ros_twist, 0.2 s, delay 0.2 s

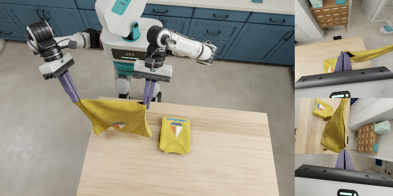R 514 -142 482, 53 32 -78, 84 -5 55, 3. L 511 136 483, 62 -9 -78, -5 -100 7, 2. Base. Camera 771 170 1155, -40 -5 -92, -11 99 0

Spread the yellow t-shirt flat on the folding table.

right_twist: {linear: {x: 0.001, y: 0.003, z: -0.002}, angular: {x: -0.02, y: 0.04, z: 0.00}}
right_gripper: {position: 0.000}
left_twist: {linear: {x: 0.000, y: 0.000, z: 0.000}, angular: {x: 0.00, y: 0.00, z: 0.00}}
left_gripper: {position: 0.000}
cmd_vel: {linear: {x: 0.000, y: 0.000}, angular: {z: 0.00}}
